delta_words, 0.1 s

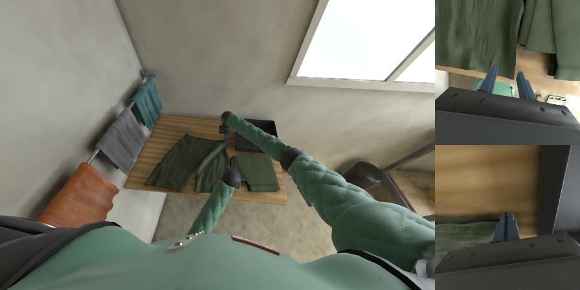R 66 862 741, 0 100 0, 100 0 -1, 4. L 67 837 338, 3 98 20, 100 -1 -10, 41. Base. Head 6 52. Camera 1686, 0 79 61, 100 0 0

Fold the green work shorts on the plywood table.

R right 0 tipaway 0 close 4 L right 10 down 4 near 11 tipaway 0 B500500500
